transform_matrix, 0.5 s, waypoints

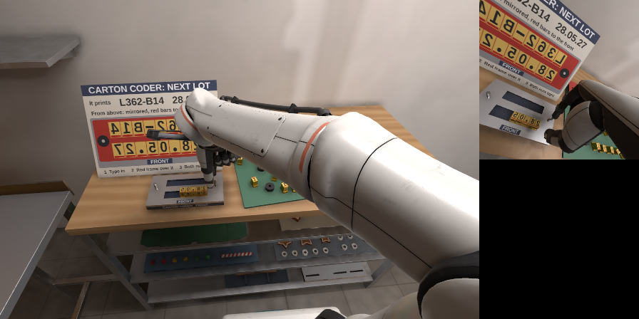R 497 192 93, -9 1 -100, 98 -17 -9, 18, tips 29 33 177, 30 81 178, 9 62 105, -14 57 94, -31 56 87. Base. Camera 23 151 593, 73 -5 -68, -7 -100 0
matrix: 0.173 0.981 -0.088 0.497 0.985 -0.173 0.011 0.192 -0.004 -0.089 -0.996 0.093; gripper: 0.018; thumb: 0.029 0.033 0.177; index: 0.030 0.081 0.178; middle: 0.009 0.062 0.105; ring: -0.014 0.057 0.094; little: -0.031 0.056 0.087
base: 0.000 0.000 0.000

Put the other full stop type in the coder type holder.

matrix: 0.596 0.802 -0.053 0.494 0.803 -0.595 0.027 0.008 -0.010 -0.059 -0.998 0.095; gripper: 0.017; index: 0.030 0.081 0.179; middle: 0.009 0.061 0.106; little: -0.031 0.055 0.087
